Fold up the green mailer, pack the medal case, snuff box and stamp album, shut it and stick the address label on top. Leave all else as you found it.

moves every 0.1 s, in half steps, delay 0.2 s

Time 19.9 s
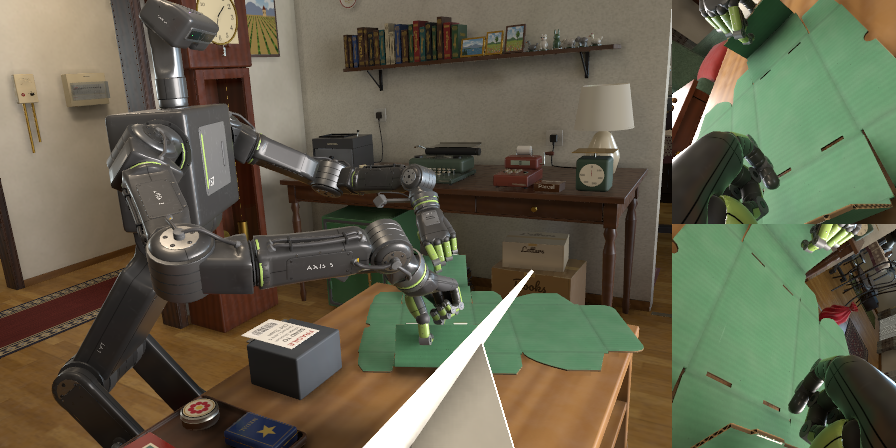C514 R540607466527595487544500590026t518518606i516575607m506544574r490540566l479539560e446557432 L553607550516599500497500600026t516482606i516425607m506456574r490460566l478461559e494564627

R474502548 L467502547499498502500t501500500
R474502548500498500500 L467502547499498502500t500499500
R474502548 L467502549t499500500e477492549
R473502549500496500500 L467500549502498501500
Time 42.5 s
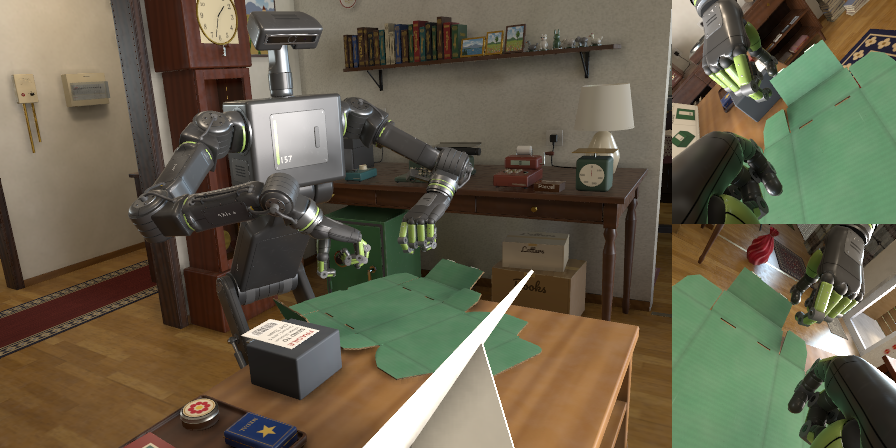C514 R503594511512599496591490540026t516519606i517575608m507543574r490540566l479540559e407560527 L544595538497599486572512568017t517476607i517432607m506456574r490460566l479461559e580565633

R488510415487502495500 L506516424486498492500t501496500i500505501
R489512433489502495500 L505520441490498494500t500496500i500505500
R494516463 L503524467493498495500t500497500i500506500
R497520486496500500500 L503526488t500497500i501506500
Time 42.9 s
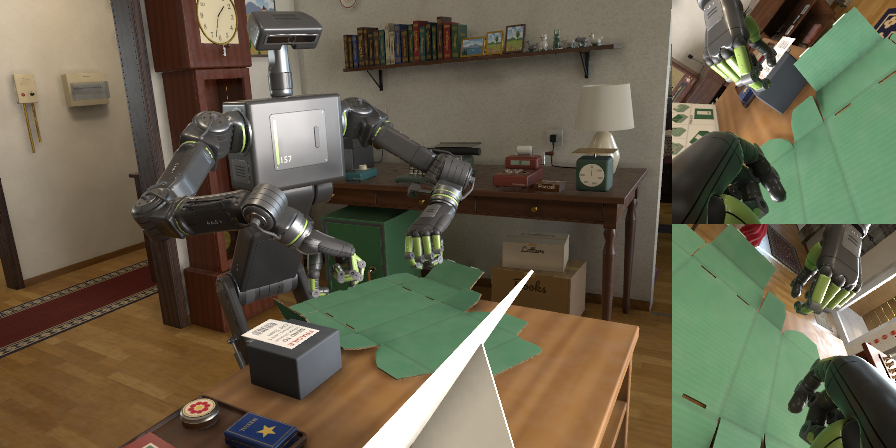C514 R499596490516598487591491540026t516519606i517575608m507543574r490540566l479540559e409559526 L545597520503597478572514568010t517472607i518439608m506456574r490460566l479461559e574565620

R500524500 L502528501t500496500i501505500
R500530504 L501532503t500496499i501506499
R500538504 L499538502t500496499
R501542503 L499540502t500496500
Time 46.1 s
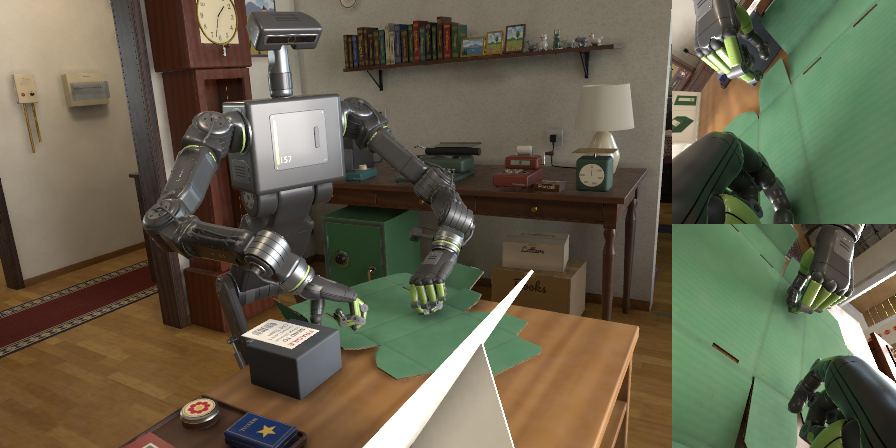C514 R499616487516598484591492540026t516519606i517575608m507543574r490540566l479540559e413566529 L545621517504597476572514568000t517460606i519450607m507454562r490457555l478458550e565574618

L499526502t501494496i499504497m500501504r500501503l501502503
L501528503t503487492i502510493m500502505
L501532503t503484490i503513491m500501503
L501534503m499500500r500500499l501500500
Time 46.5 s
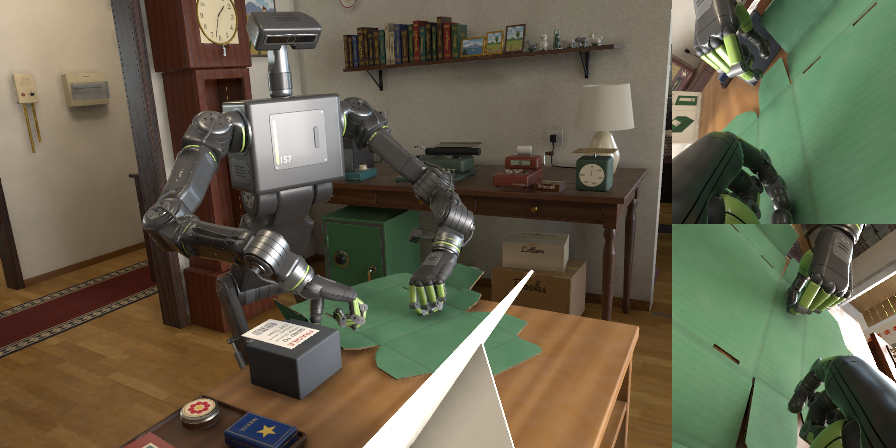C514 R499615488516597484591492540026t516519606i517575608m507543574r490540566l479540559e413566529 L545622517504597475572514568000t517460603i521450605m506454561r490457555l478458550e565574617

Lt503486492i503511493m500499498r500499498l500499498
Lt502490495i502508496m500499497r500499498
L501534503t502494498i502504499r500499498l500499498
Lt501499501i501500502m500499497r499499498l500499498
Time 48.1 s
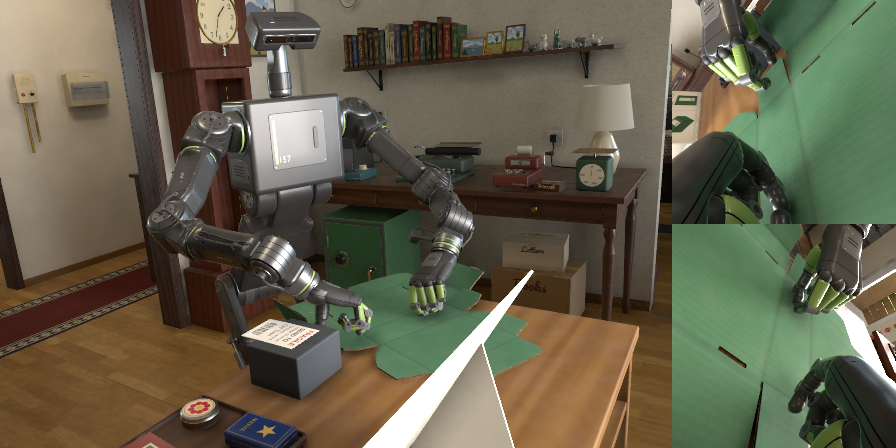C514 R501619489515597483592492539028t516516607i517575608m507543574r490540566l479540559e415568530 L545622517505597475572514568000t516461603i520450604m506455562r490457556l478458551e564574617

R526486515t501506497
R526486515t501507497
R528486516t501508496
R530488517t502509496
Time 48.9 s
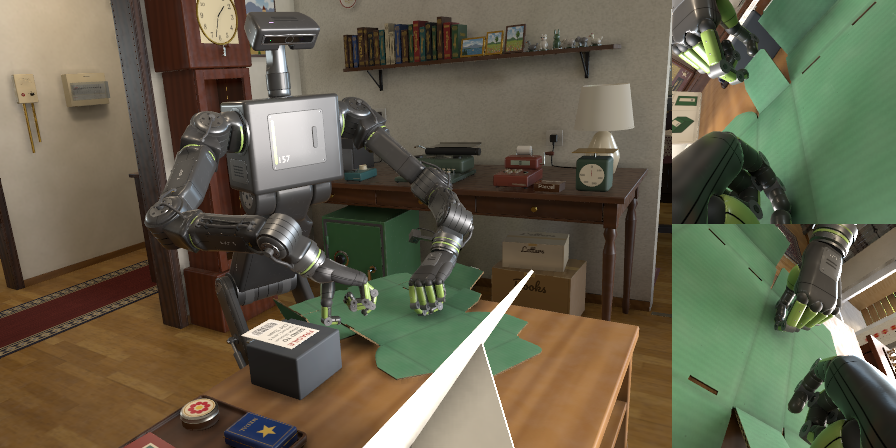C514 R505609492515597483592493539026t516518606i517575608m507543574r490540566l479540559e416565528 L545622517505597475572514568000t516461604i520450605m506455562r490457556l478458551e564574617

R523510512t501499501
R521510511t501497502
R525514513503500497500t500495503
R531520515506498492500t500495503
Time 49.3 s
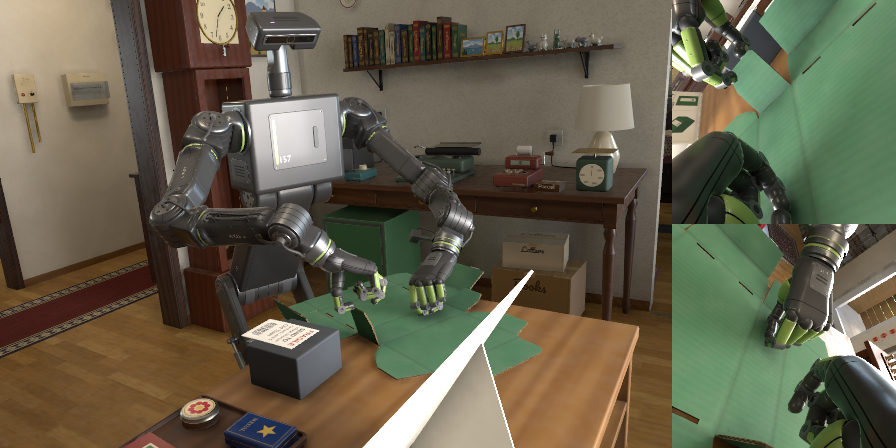C514 R510606495516597483592492539019t517526602i517575608m507543574r490540566l479540559e418564528 L545622517504597475572515568000t516460604i520450605m506455562r490457556l478458551e564574617

R534528516509500484500t499494503
R536536517512500477500t499493504
R531536515515500469500t498491503
R530516512515500465500
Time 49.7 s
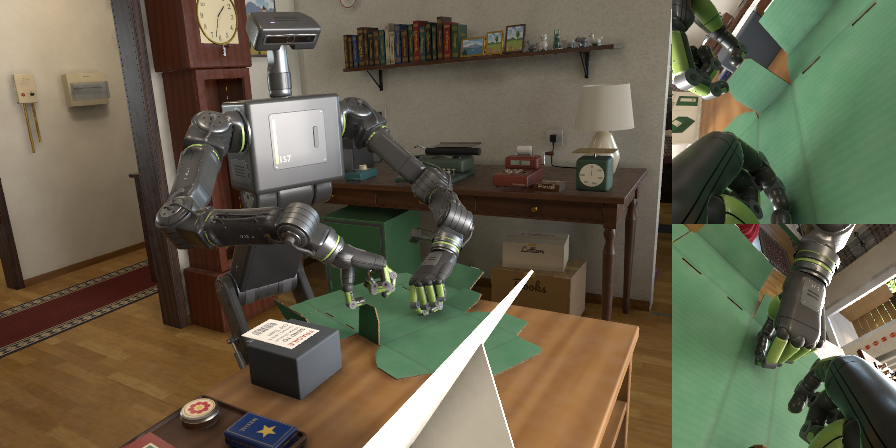C514 R517605499522597487591484539020t518525604i517575608m507543574r490540566l479540559e421566529 L545622517504597475572515568000t516460604i520450605m506455562r490457556l478458551e564574617

R525520513512502470500
R523528512510502476500
R517532507506500485500t501501500
R506526500503500493500
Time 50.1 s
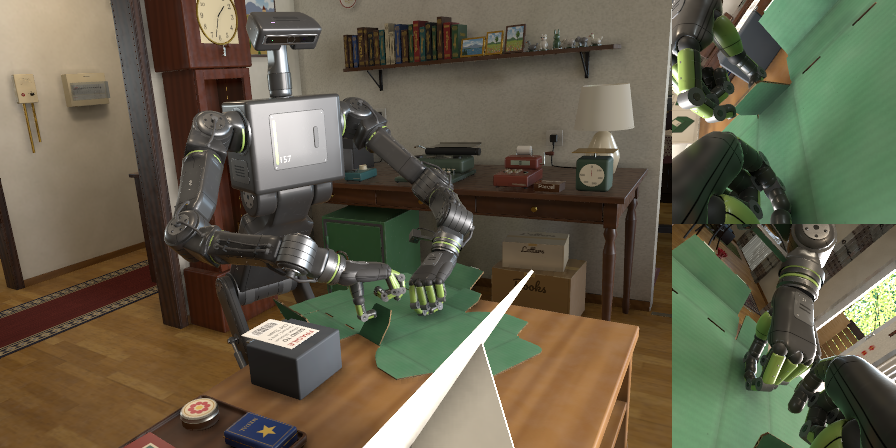C514 R523610503543590496585461536029t516516607i517575608m507543574r490540566l479540559e422575535 L545622517504597475572514568000t516460604i520450605m506455562r490457556l478458551e565574617

R491498490502500496500t501502500e489494495
R481474483
R485476485
hold
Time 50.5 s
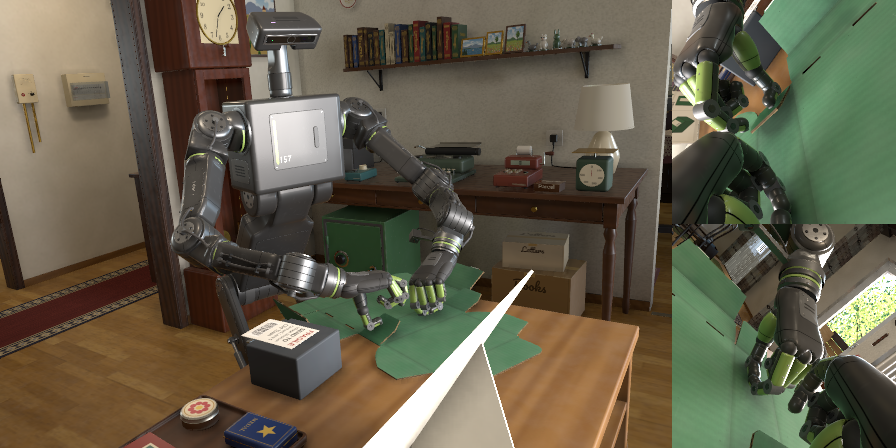C514 R524613504550587499581453535027t517517607i517575608m507543574r490540566l479540559e423578537 L545622517504597475572515568000t516460604i520450605m506455562r490457556l478458551e564574617

Rt501501499
hold
hold
Rt501501500
R502506496
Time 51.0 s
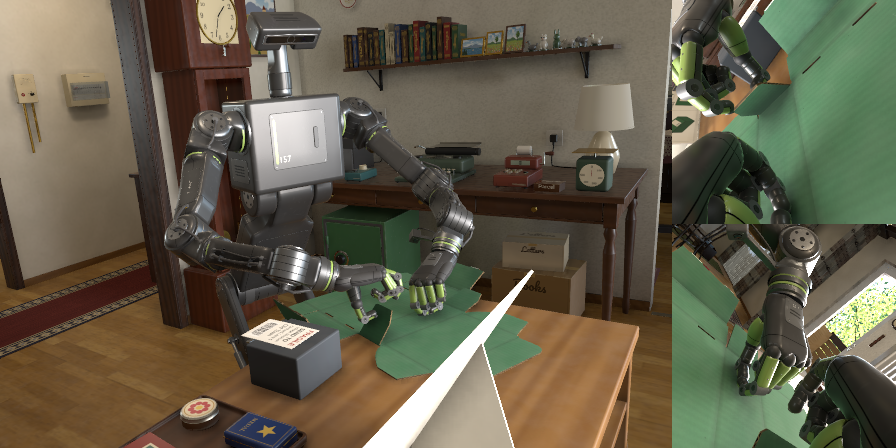C514 R522609502550586499581453535026t518518606i517575608m507543574r490540566l479540559e421577536 L545622517504597475572514568000t516460604i520450605m506455562r490457556l478458551e564574617

R502508494
R505508493
hold
R502506496t499500500
hold
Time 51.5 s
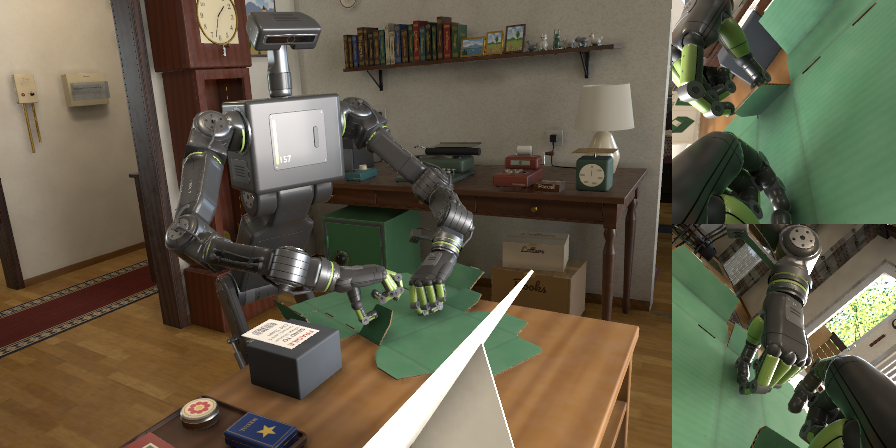C514 R523610502550586499581453535025t518519606i517575608m507543574r490540566l479540559e421577536 L545622517504597475572514568000t516460604i520450605m506455562r490457556l478458551e564574617

L503538503
R498498495499500502500t499499500 L504518502t503487494i502509494m500500502r500500501l500500501
R494492493 L504492502t502502501i499492501m500501506r500503503l500501503
R490480494498500506500 L503456503499500502500t500516503i497480502m500503508r500502506l500501505
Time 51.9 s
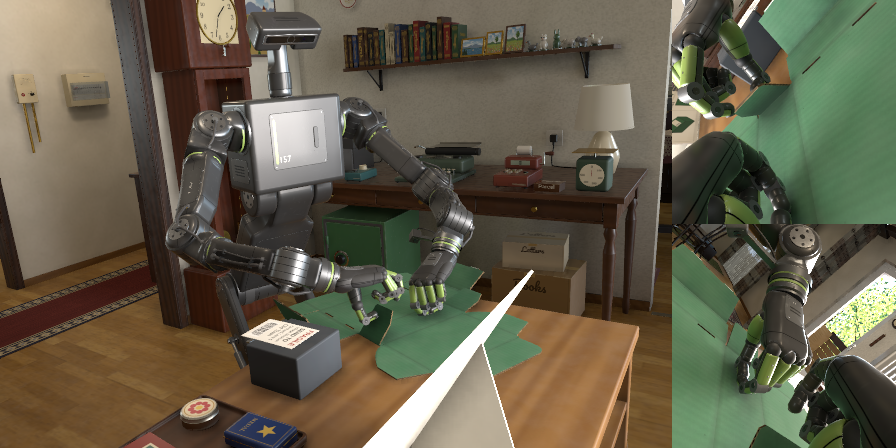C514 R522610502550587499581453535025t517519606i517575608m507543574r490540566l479540559e421577536 L545622517504597475572514568000t516460604i520450605m506455562r490457556l478458551e564574617

R487466499497500507500 L501418507495502507500t500521503i497476502m500501508r500502508l501502507
R484458508499498508500 L505414524488502512500
R480460516501498507500 L511428537484502522500t500509500m500499504r500500504l501501503
R475462524502498510500 L511446550485502526500t500503499
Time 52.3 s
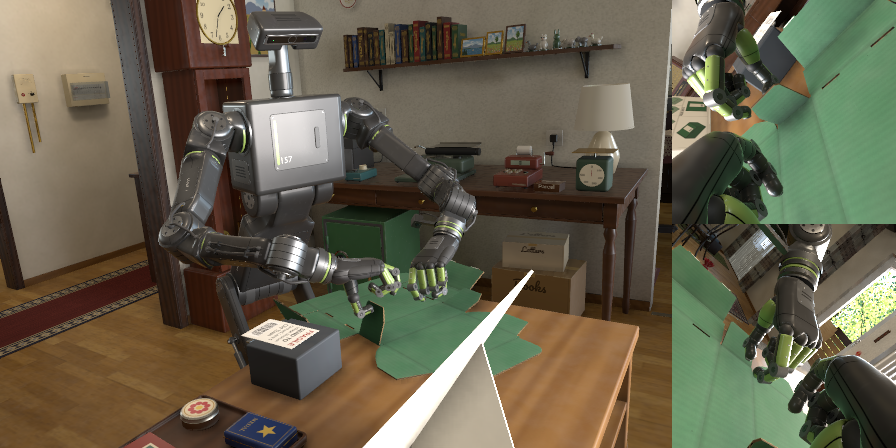C514 R520605500546589498583457535026t517518606i517575608m507543574r490540566l479540559e419574534 L546610517501597474572517567018t516476607i517429608m506458572r490460563l479460558e568572618

R469466533503496514500 L505456561487502525500
R459474546502494520500 L489468569502502516500
R451480560504494528500 L473478575517504505500
R450486563505496530500e464462487 L463488573526504496500e528474527
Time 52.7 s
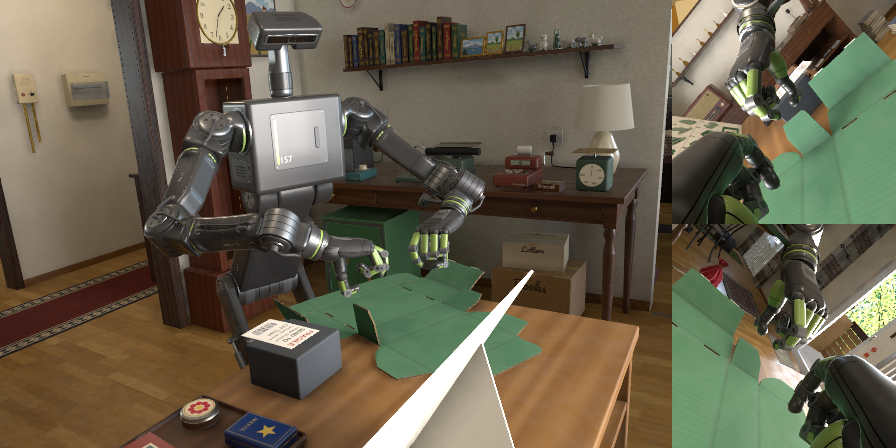C514 R514597506538592500586464537026t517518606i517575608m507543574r490540566l479540559e412569531 L547598528485592465568536564025t516481606i517425608m506457574r490460566l479461559e574574631

R453494561503496529500 L461494566530504491500
R461498553502496527500 L466498555529504488500
R469500543502498520500 L471500544524504488500
R480500526502498512500 L482502527516502492500
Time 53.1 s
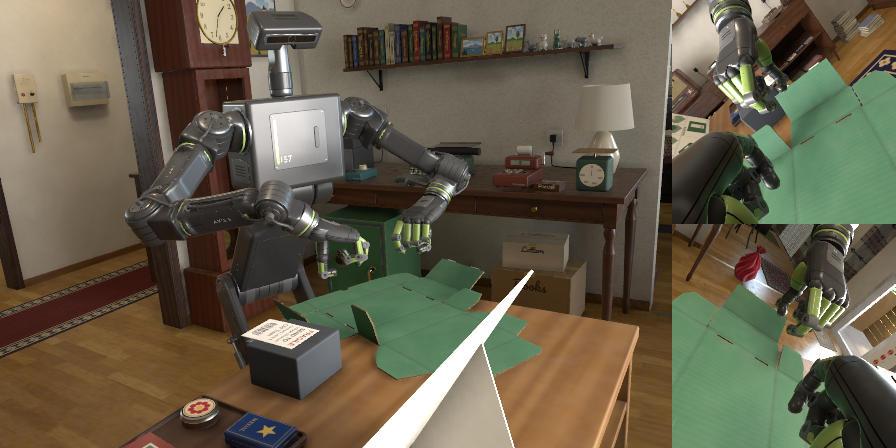C514 R503594519517598503591483539026t517518606i517575608m507543574r490540566l479540559e404562529 L539595544488598483571520568025t516481606i517425608m506457575r490460566l479461559e579570638

R494500510500500504500
R499502502501500503500
R501502503
L499500502
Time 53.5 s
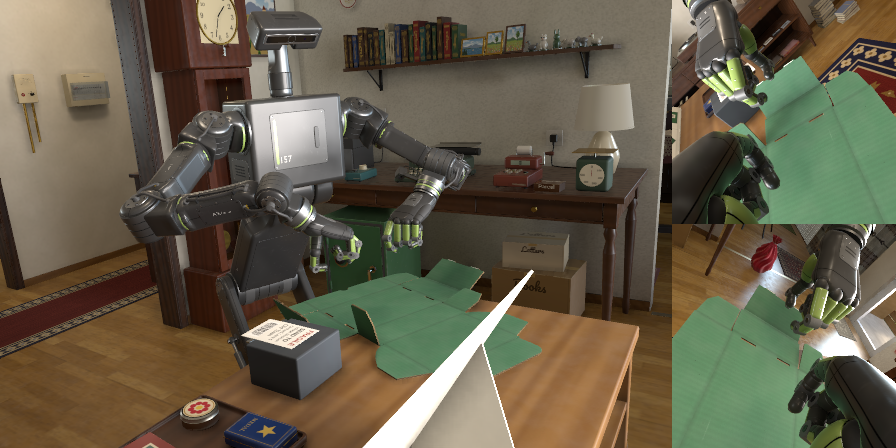C514 R499594523510599504592490539026t517518606i517575608m507543574r490540566l479540559e402560529 L536595549493599493572510568025t516481606i517425608m506457575r490460566l479461559e580567637

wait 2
R499500502
R498498506
hold
R498500504
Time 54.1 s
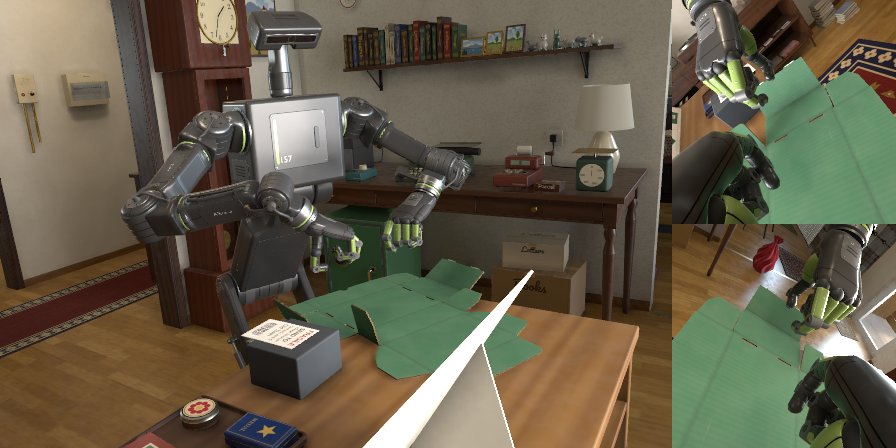C514 R499594523509599504591490539026t517518606i517575608m507543574r490540566l479540559e402560529 L536595549493599493572510568025t516481606i517425608m506457575r490460566l479461559e580567637

hold
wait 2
Rt501498505i499504506m499500505r500500501
Rt501491513i500514515m498505523r500499515l501497507
Rt500481516i502524515m498528543r499510540l500501528
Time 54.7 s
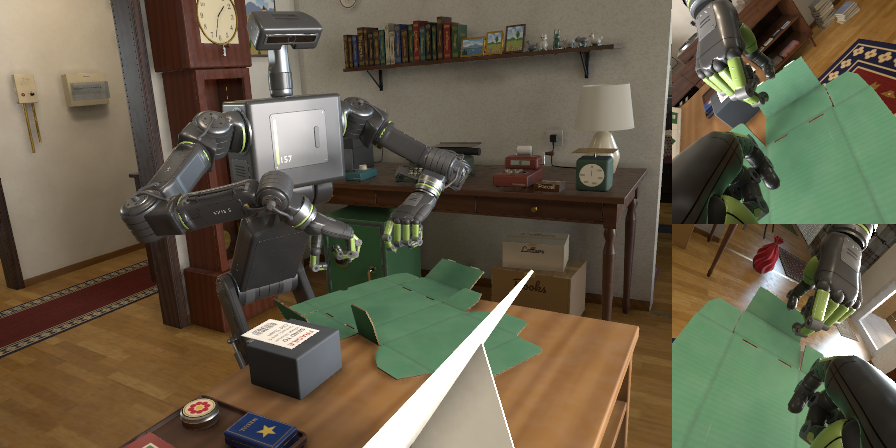C514 R499593524509599504591490539026t517518606i517576608m507543575r490540566l479540559e402560529 L536595549493599493572510568025t516481606i517425608m506457575r490460566l479461559e580567637

Rt498474511i504521509m499551543r495547553l496527546
Rt500480504i504512502m500555525r498559538l493556537
Rt498489499m499530506r499551513l493558514
Rm500517499r501523500l497535497
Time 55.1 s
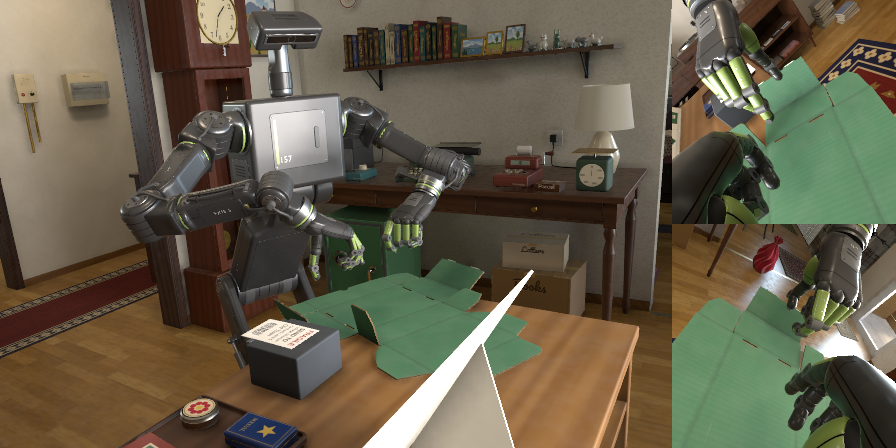C514 R499593524509599504591490539083t516494624i519603625m505580624r487567619l477552601e402560529 L536595549493599493572510568025t516481606i517425608m506457575r490460566l479461559e580567637

Rr500512498l500514495
Rl500507496
Lt500501501i500499502
Lt501504507i499494509m499499508r500500503l500500501
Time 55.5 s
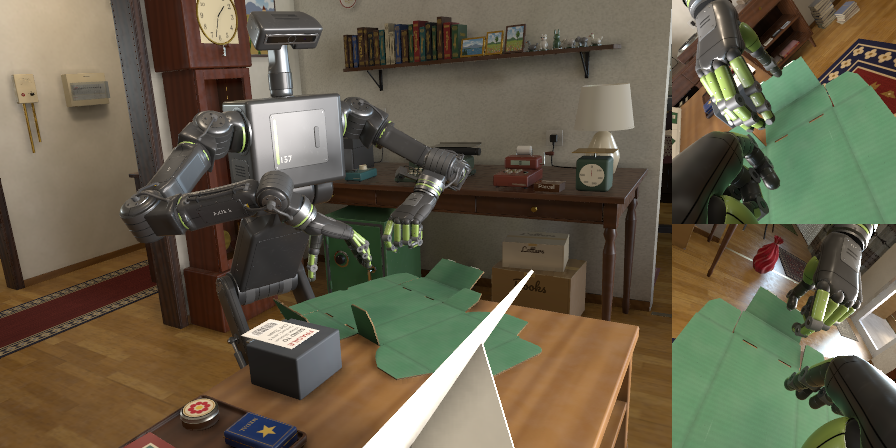C514 R499593524509599504591490539096t515488623i521605624m504606625r487605622l473601604e402560529 L536595549493599493572510568025t516481606i517425608m506457575r490460566l479461559e580567637

Lt502513515i501483516m498491529r499501521l501503511
Lt500523516i502478514m498465546r497478548l499493536
Lt497525509i504479506m498446539r496444550l495462547
Lt500517502i504489501m500453519r498441531l491435529
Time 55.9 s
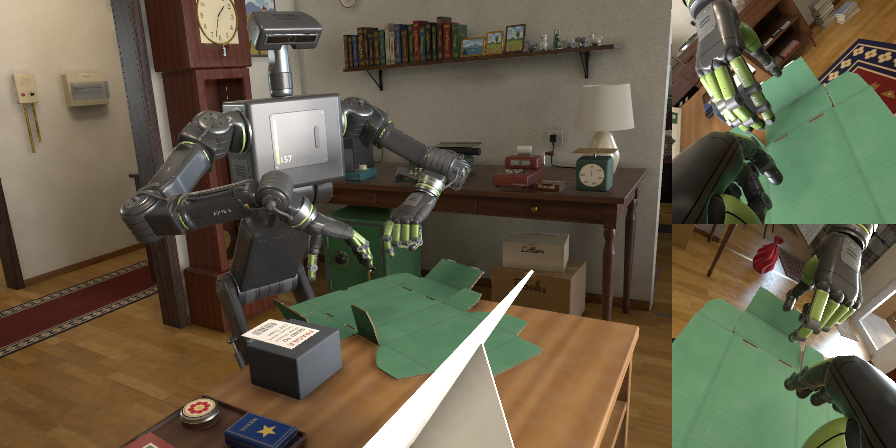C514 R499593524509599504591490539096t515488623i521605624m504607625r487607622l473602603e402560529 L536595549493599493572510568043t518490618i516411622m505453596r490462581l480464567e580567637

Lt499507499i503495499m500472504r500461507l494445505
Lt499502499m500486499r501481498l499477495
Ll500492496
Ll500495498
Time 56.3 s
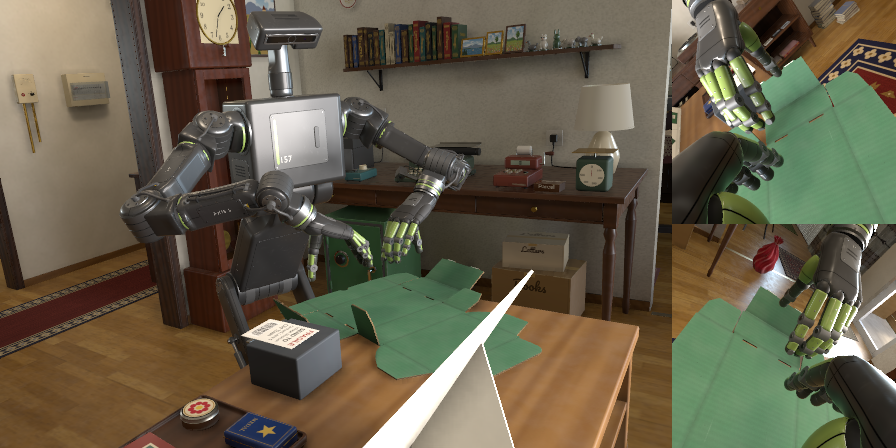C514 R499593524509599504591490539096t515488623i521605624m504607625r487607622l473602603e402560529 L536595549493599493572510568096t516511623i521395624m504398626r487401623l472401605e580567637

R498502506501502498500t500513501i500494501m500492500r500493500l500493503 L500504500500502500500t500489501i500510501m500508500r500507500l500513505
R491502522500512494500t500518502i500488501m500487501r500488500l500489505 L498512490501504498500t500483501i500516501m500513500r500512500l501507504
R484504539503522488500t500516501i500487500m500487500r500489500l500489505 L494520482503506497500t500484501i500514500m500513500r500512500l501510504
R480506548502528484500t500513500i500489500m500488500r500489500l499487502 L492524477504508495500t500493500i500511500m500512500r500512500l500504501
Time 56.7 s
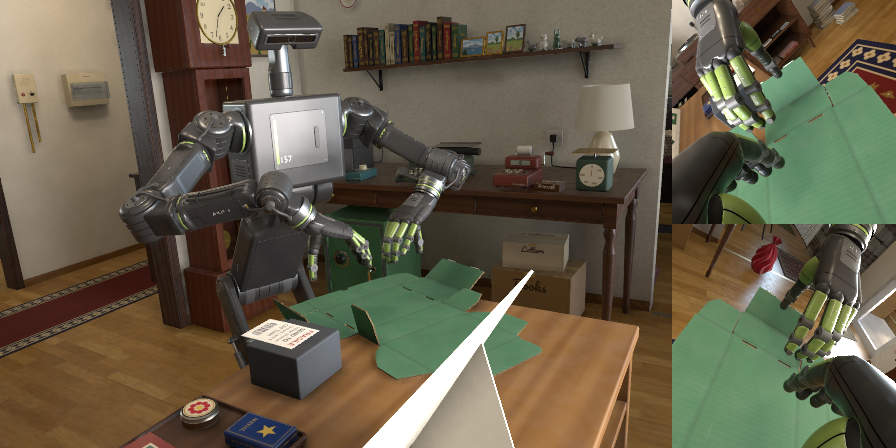C514 R499594525510599504592489538091t515495624i521601625m504602625r487602622l473597606e402560529 L536596548493599493573510568090t515505624i521401625m504399625r488399622l472407608e580567637

R480510552502530484500t500511500i500488500m500488500r500489500 L493526475504508495500t500495500i500506500m500505500r500505500
R483512556503530482500t500504500i500488500m500488500r500489500l500497499 L494528474502508494500m500505500r500505500
R486514555502530479500t500504500i500496500m500495500r500489500l500499499 L495530476502508494500t500496500m500501500r500504500
R489518556502530479500t500503500i500496500m500495500r500495500 L496530479503508497500t500490500i500505500m500503500r500503500
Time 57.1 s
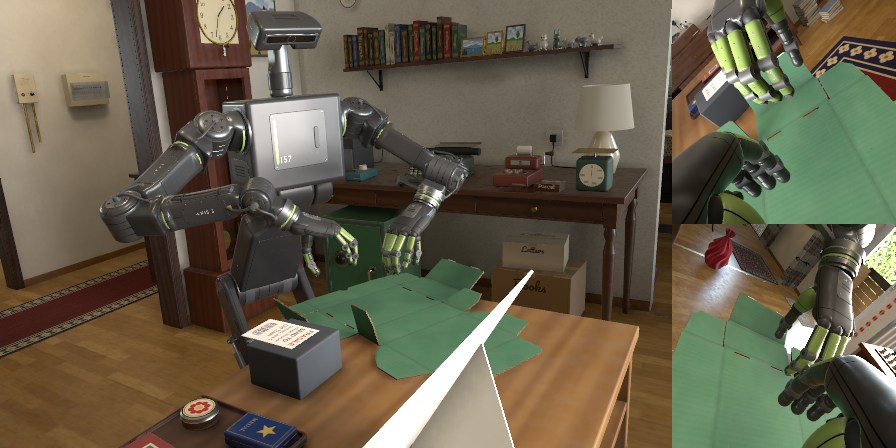C514 R495595535523597503596477517058t515512624i521584626m504585625r487587622l472581610e389561535 L535601543495600497577506564065t515493624i521415625m504411625r488411622l473416611e577568630

R491520557502528479500r500496500 L495528481503506497500t500496500i500502500m500501500
R495522554500526478500t500504500i500496500m500498500 L496530483502506496500t500502500i500499500m500502500
R497526553498526478500t501514498i500491499m500496499 L497530486502504496500
R502530553497526475500t500505500i500497500m500498500 L498530490501502498500
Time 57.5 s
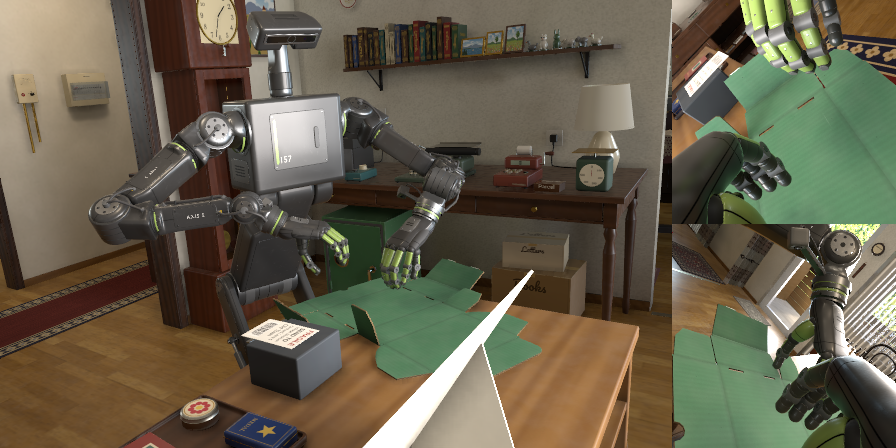C514 R493598547538592498592462497049t515515624i521578625m505579625r487579622l472580609e378564545 L534607538498600500580502559055t515486624i521418625m504414625r488415622l474417611e573569623

R505536550497526475500t500496500i500502500m499500500 L500530496m500501500
R509542545495524476500 L500528500
R512548538493520480500m500501500 L499524502
R512550529494514484500 L499522502
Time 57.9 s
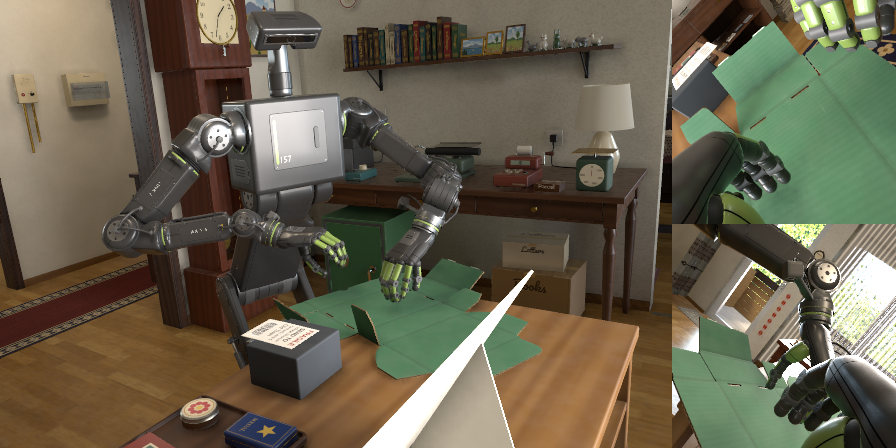C514 R495604557554584488581445480043t515519624i521576625m504577625r487578622l472580609e373580567 L534614536499600500581500558060t515490624i521416625m504415625r488415622l473417611e570570620

R509552519496508490500 L501522503
R507548505498504495500 L502520501
R506538496498502499500 L501524503
R505522493 L501524503500502500500
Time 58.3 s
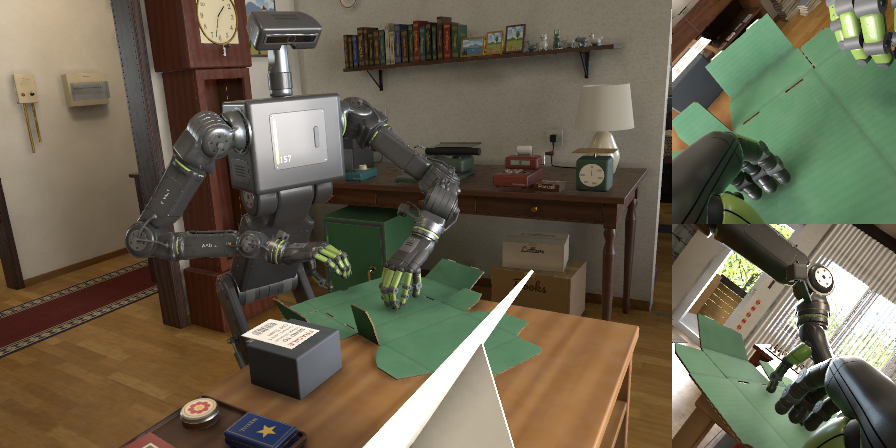C514 R497614562561577480573436476047t515516624i521577625m504578625r487578622l472580609e376589592 L533617536499600500581501558060t515491624i521416625m504416625r488415622l473417611e569572621

L503524503
Lm500498501
Lt498498501
hold
hold
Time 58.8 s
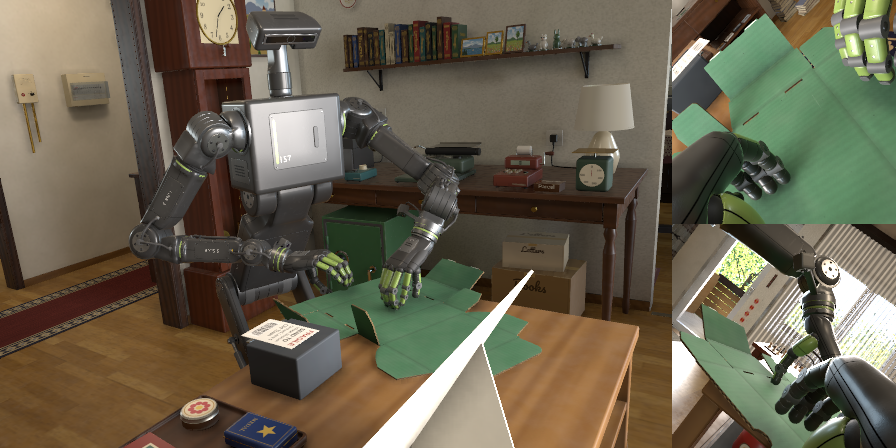C514 R498618562561577479573436476047t515516624i521577625m504578625r487578622l472580609e378591594 L533617535500600500582500557061t516492624i521416625m504417625r488415622l473417611e569572620

R502504496 Lt498498500m500497501
hold
R503504497 Lt498497500
Lt497497500
Lm500496501
hold
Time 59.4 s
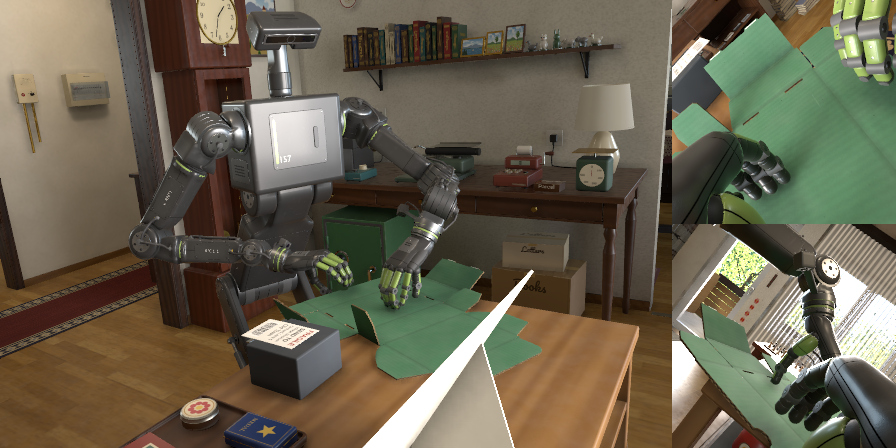C514 R498618561561577479573436476047t515516624i521577625m504578625r487578622l472580609e378591594 L533617535500600500582500558061t516492624i521416625m504417625r488415622l473417611e569571620

R506502492 Lt497497500
R515502480 L503528503
R522498474 Lt497496500
R521490476 L503530503t496496500
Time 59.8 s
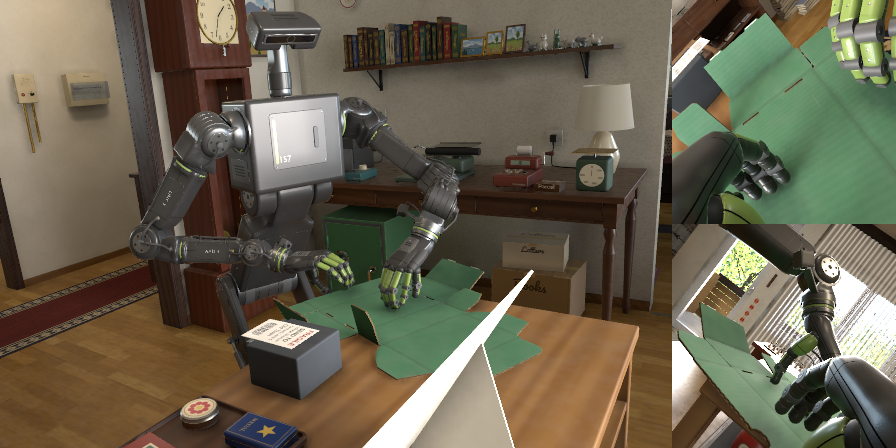C514 R499618560561577479573436476047t515516624i521577625m504578625r487578622l472580609e378591593 L533617536500600500582500558061t516492624i521415625m504416625r488415622l473417611e569571620

R518478482 Lm500496501
R517460485501500503500t499502500 Li500500501
R520450482502500505500t498505500 Lm500495502
R526450474504500510500t498508500
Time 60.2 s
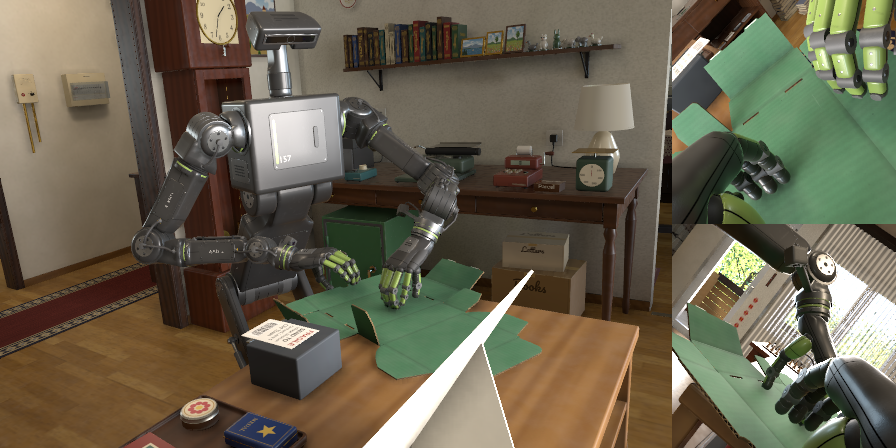C514 R503614556560577479573436475052t517510624i521577625m504578625r487578622l472580609e382593587 L533617536500600500582500558061t516492624i521415625m504416625r488415622l473416611e569572620

R530456465505500515500t498511500 Li501500500
R533464457506498518500t498512500 Lt496495500
R533476451506498518500t498512500
R531488446505500515500t497512499 Lm499495501
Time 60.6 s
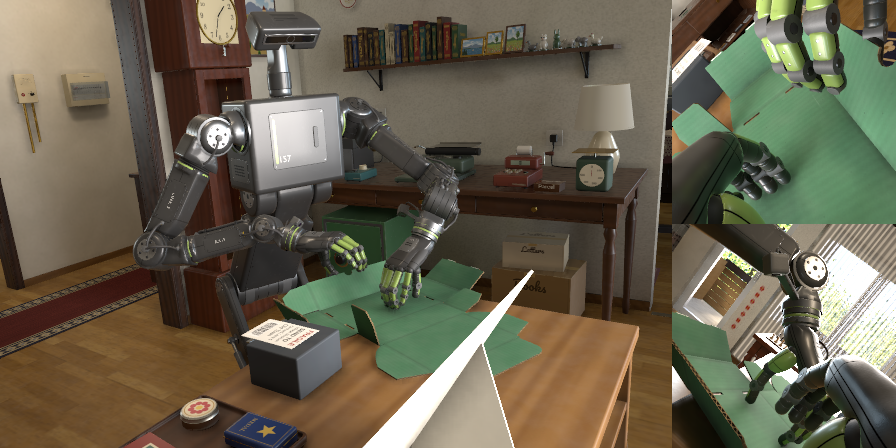C514 R507604551553583482578444473052t516511624i521577625m504578625r487578622l472580609e387593575 L533617536500600499582501558061t516492624i521416626m504416625r488415622l473416611e569572620

R528498444504500512500t497512499 Lt495495500
R522506442502500510500
R516514442502500505500t496510499e515478454
R510526446500500504500
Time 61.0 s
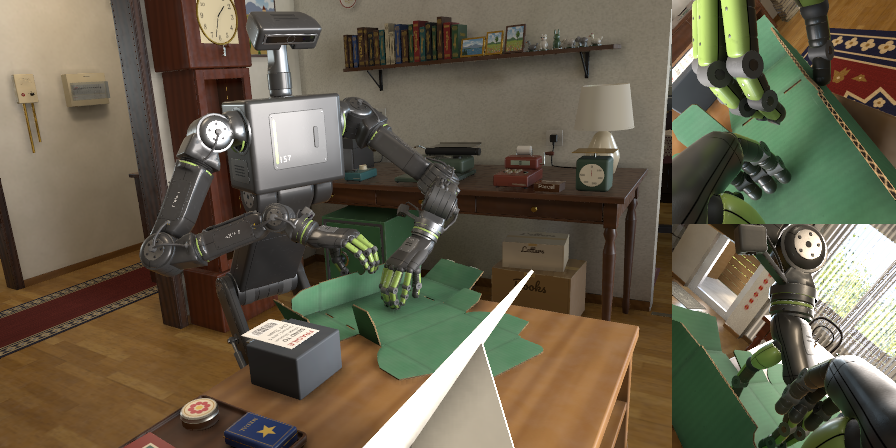C514 R512602541544589485584454471047t517516625i521577625m504578625r487578622l472580609e397591560 L533617535500600499582501558061t516491624i522415626m503415625r488415622l473416611e569572620

R506526459t495505499 Lm501496501
Rt495502499 Li499501499
R496504488499500502500t493500499i500505500
R485486494t492499500i500506501
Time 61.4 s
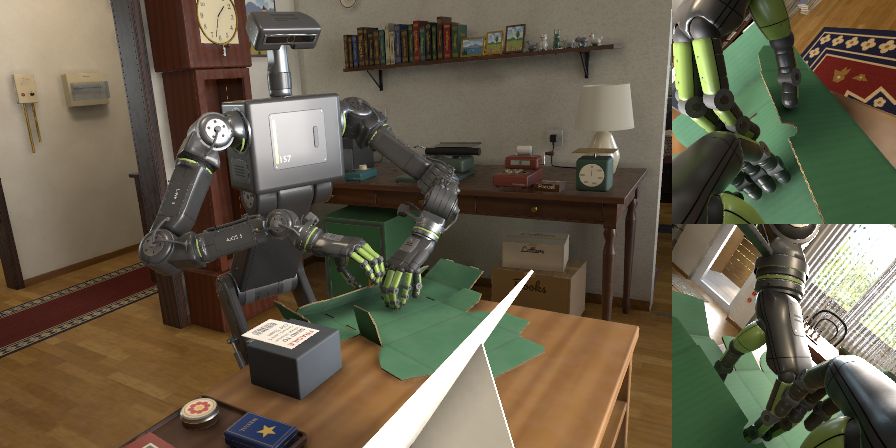C514 R514605533542590487585456471039t518522624i521574625m504578625r487578622l472580609e399588554 L534617535500600499581500558060t515490624i521415626m503414625r488415622l473416611e569572620

R470470500500500504500t492497500 Lt495497500i500499500
R456466506503500508500t495497500i500500501 Lm501498501
R441468506505500515500t498497500i500498500
R427472504506502522500t499497500 Lm502498501
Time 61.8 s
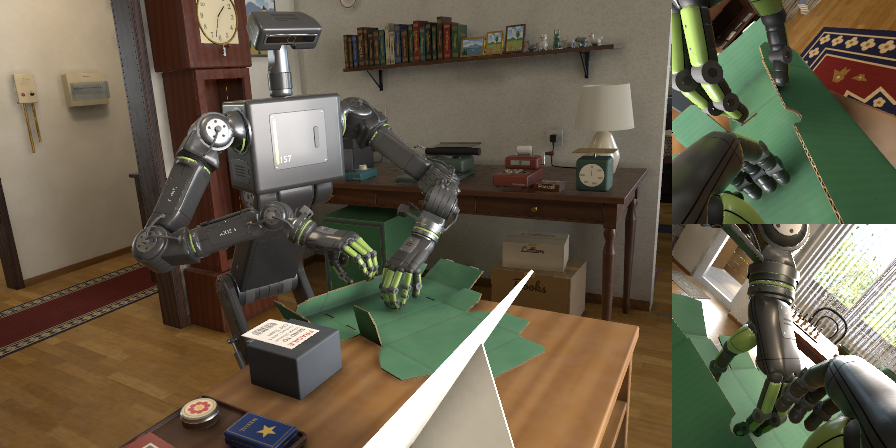C514 R509600533539591487586459471044t512520624i521580626m504578625r487578622l472580609e396585552 L534617535500600500581500558060t516490624i521416625m503414625r488415622l473416611e569572620

R416482499510504528500t501497500 Lt494497500l499497499
R412496493511504531500t503498500
R420506490511504531500t504499500
R435512490509504525500
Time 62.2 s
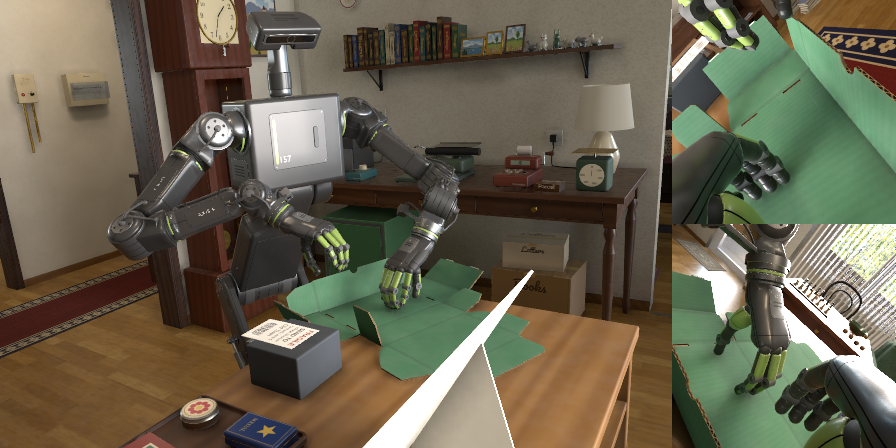C514 R492595534523597492591475466046t511516624i521578626m504578625r487578622l472580609e386575547 L533617535500600500581500558061t516491624i521416625m504415625r488415622l473416611e569572620

R460510492506502516500
R484506496
R499504497 Lt494496500
Lm500498501
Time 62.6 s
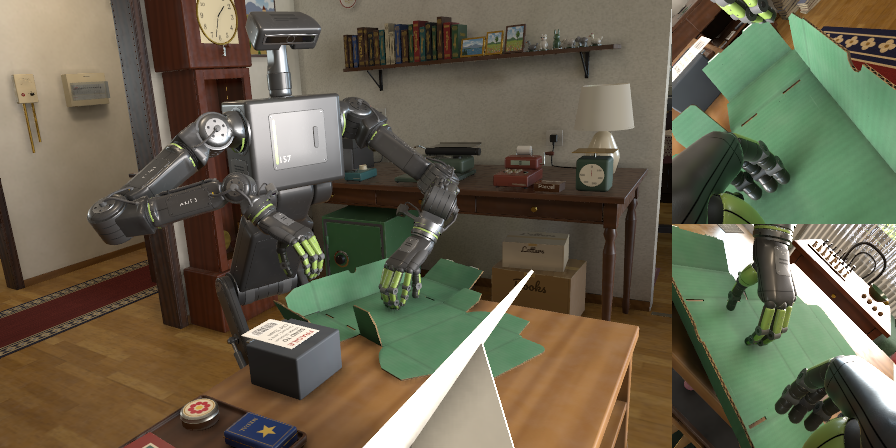C514 R479596532509600497593491463047t514516624i521578626m504578625r487578622l472580609e377564545 L533617535500600500581500558061t515491624i521416625m504415625r488415622l473417611e569572620

hold
R503516499499502502500t501503500i500497499r500496500l500496500
R503540499499504502500t501514498i500492498m500497499 Lt494495500m500498502
R501558498500504500500t501505500i500497500m500499500
R502566496500504500500t501514497i500492499m500495499
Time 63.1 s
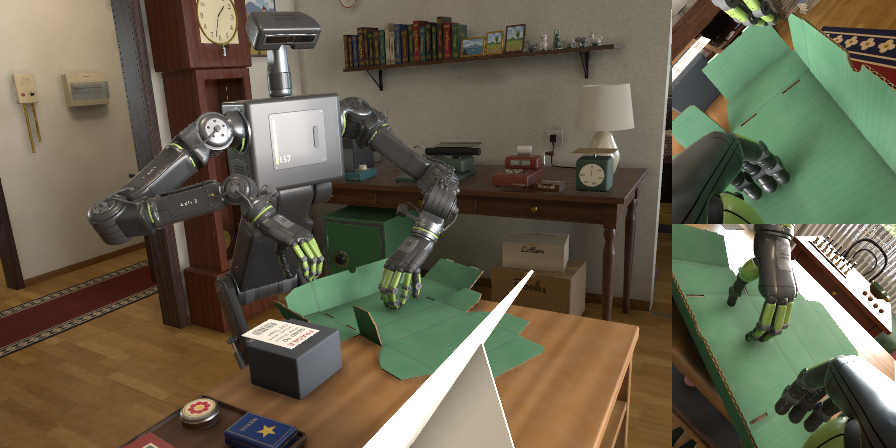C514 R479599532508600496592491463044t515518624i521576625m504578625r487576622l472578609e377565546 L533617535500600500581500558061t515491624i521416625m504415625r488415622l473417611e569572620

R506550485500500500500t500500501i500500501m500500501
R514520467500490500500t499494502i500503501m500499501
R525494456500482500500t499490502i500505501 Lm501498501
R539482460500478500500
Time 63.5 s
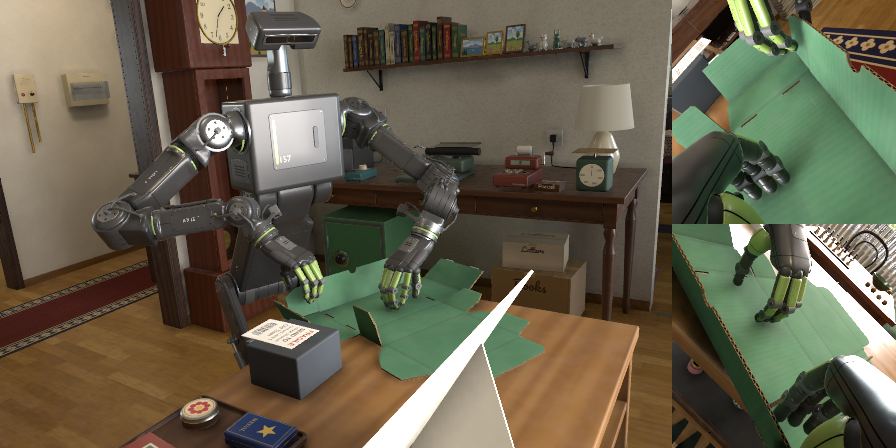C514 R479610530508600496592491462030t516527623i521570625m504575625r487574622l472577609e377569549 L533617535500600499581501558061t515491625i521416625m504415626r488415622l473417611e569572620

R549480471500476500500
R558482485500476500500
R560486506501476498500
R556492526501476498500 Lt494494499
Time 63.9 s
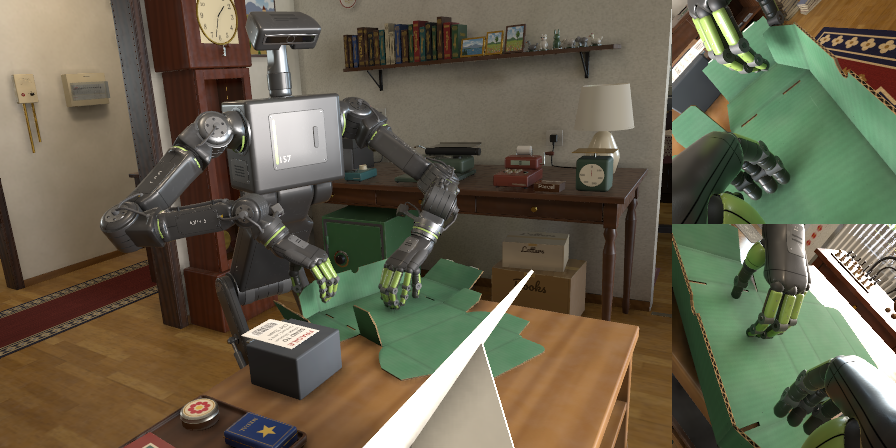C514 R487606522508600498597492478042t515517625i521574626m504574626r487574622l472577609e385569542 L533617535500600499581500558061t515491625i521416625m504415625r488415622l473417611e569572620

R547498539500478500500t500504500
R536504550500480500500
R522514557500478500500t501504499
R511518557500478500500t502504499
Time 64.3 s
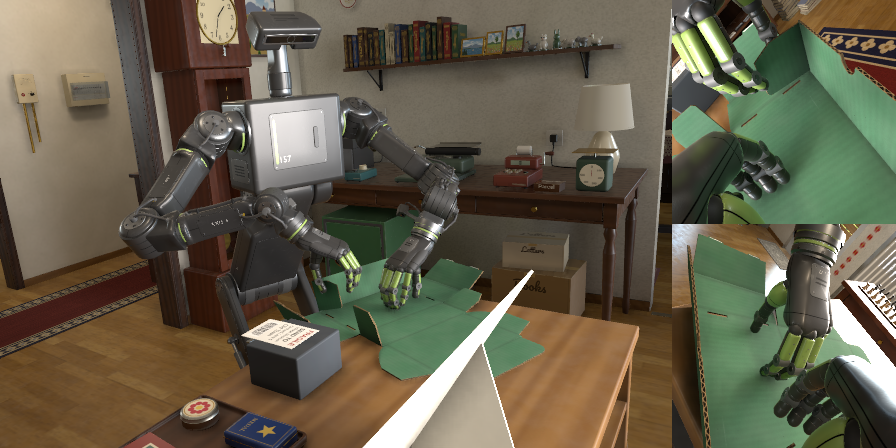C514 R498604528509600499600491496042t514517625i521574626m504574626r487574622l472577609e396572538 L533617535500600499581501558061t515491624i521416625m504415625r488415622l473416611e569572620

R509502536500484500500
R514468502500490500500t502502500
R508450466501490498500t502501500
R488454441499482491500 Lt493494500m500499501
